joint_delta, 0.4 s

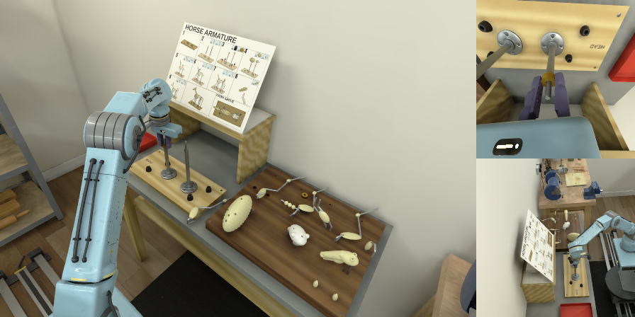R joints -34 40 4 66 -29 89 -3, 556 358 130, 0 -1 -100, -26 97 -1, 20. Torso joints 462. Base. Camera 65 -343 714, 64 46 -61, 62 -78 6

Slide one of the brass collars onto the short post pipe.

R498501500494498506499510 B500500500
